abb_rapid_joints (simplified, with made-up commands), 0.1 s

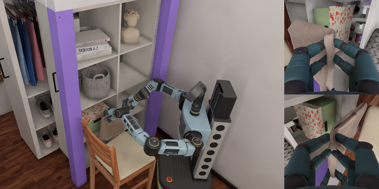R joints 87 43 -68 115 -122 103 100, 534 -176 717, 60 -15 -79, -59 58 -56, 3, tips 18 -7 130, 19 12 130, -19 7 132, -19 -8 132. L joints 96 17 -84 70 -97 52 12, 657 -55 718, 53 -52 -67, 47 -47 74, 1, tips 20 8 128, 19 -9 130, -19 -9 129, -19 8 130. Torso joints 300. Camera 480 1270 1955, -3 -79 -61, -100 -2 9
T_ROB_R: MoveAbsJ [87.3,43.5,-67.8,115.2,-122.3,103.2,100.3], v10, fine, tool0;
T_ROB_R: g_MoveTo 3.0;
T_ROB_R: Set_thumb [18.2,-7.4,130.4];
T_ROB_R: Set_index [18.6,11.8,129.7];
T_ROB_R: Set_middle [-18.6,7.0,131.7];
T_ROB_R: Set_ring [-18.6,-8.0,131.7];
T_ROB_L: MoveAbsJ [95.7,16.7,-83.9,70.3,-96.5,51.7,11.8], v10, fine, tool0;
T_ROB_L: g_MoveTo 0.9;
T_ROB_L: Set_thumb [19.6,8.2,128.4];
T_ROB_L: Set_index [18.6,-8.8,130.0];
T_ROB_L: Set_middle [-18.6,-9.0,129.3];
T_ROB_L: Set_ring [-18.6,7.9,129.6];
Set_torso [300.0];

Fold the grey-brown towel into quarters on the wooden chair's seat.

T_ROB_R: MoveAbsJ [85.9,40.6,-69.2,120.3,-123.4,106.2,107.3], v300, fine, tool0;
T_ROB_R: g_MoveTo 0.0;
T_ROB_R: Set_thumb [18.9,2.7,125.4];
T_ROB_R: Set_index [18.6,-2.2,123.7];
T_ROB_R: Set_middle [-18.6,-12.0,121.7];
T_ROB_R: Set_ring [-18.6,11.1,121.7];
T_ROB_L: MoveAbsJ [95.7,23.4,-85.1,80.3,-97.1,54.7,15.2], v400, fine, tool0;
T_ROB_L: g_MoveTo 0.0;
T_ROB_L: Set_thumb [18.8,-9.9,118.1];
T_ROB_L: Set_index [18.6,22.9,108.0];
T_ROB_L: Set_middle [-18.6,21.3,108.9];
T_ROB_L: Set_ring [-18.6,-22.1,109.0];
